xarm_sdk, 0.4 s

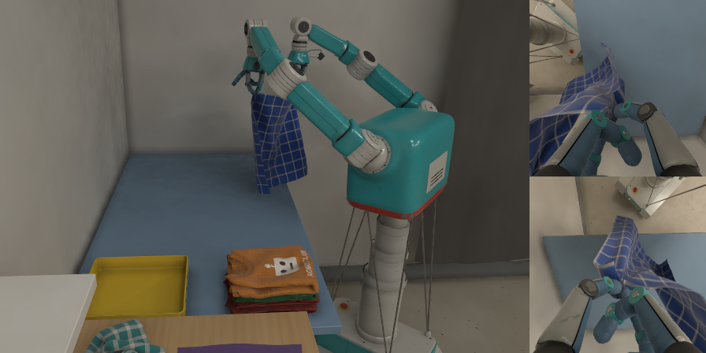R 461 19 426, 1 0 -100, 5 100 0, 0, tips 0 -3 120, -17 0 79, 0 9 123, -98 0 106. L 481 262 425, 0 0 -100, 6 100 0, 0, tips 0 3 119, -17 0 79, 0 -9 123, -98 0 106. Base. Camera -523 1568 786, 54 -75 -38, -80 -60 4
right.set_servo_cartesian([460.8, 19.3, 426.4, 179.9, 0.5, 176.9])
right.set_gripper_position(0)
right.move_thumb(0.0, -3.3, 120.0)
right.move_index(-17.3, 0.0, 78.9)
right.move_middle(0.0, 9.3, 122.6)
right.move_ring(-98.1, 0.0, 106.4)
left.set_servo_cartesian([480.6, 262.3, 424.7, 180.0, 0.0, 176.6])
left.set_gripper_position(0)
left.move_thumb(0.0, 2.6, 119.4)
left.move_index(-17.1, 0.0, 79.3)
left.move_middle(0.0, -9.2, 123.4)
left.move_ring(-98.1, 0.0, 106.3)
base.move(0.0, 0.0, 0.0)

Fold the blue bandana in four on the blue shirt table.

right.set_servo_cartesian([463.2, 19.6, 425.4, 179.9, 0.3, 176.9])
right.set_gripper_position(1)
right.move_thumb(0.0, 0.1, 118.0)
right.move_index(-17.3, 0.0, 79.5)
right.move_middle(0.0, 0.8, 118.2)
right.move_ring(-97.8, 0.0, 106.4)
left.set_servo_cartesian([482.4, 262.5, 423.6, 180.0, -0.3, 176.5])
left.move_thumb(0.0, 0.3, 118.3)
left.move_index(-17.3, 0.0, 79.5)
left.move_middle(0.0, -1.4, 119.1)
left.move_ring(-98.3, 0.0, 106.1)
base.move(15.7, -3.4, 5.3)
